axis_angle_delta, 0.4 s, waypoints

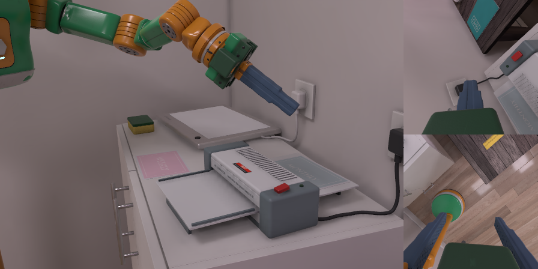R 347 -253 344, 0 0 -100, 0 -100 0, 80. L 634 166 201, 82 3 -57, -57 -8 -82, 0. Camera 807 -410 354, -47 82 -31, 87 49 -4

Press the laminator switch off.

right position: 0.0 0.0 0.0; rotation: 0.96 0.28 0.03 0.1
left position: 1.6 -1.0 -0.3; rotation: 0.68 -0.50 -0.54 5.6
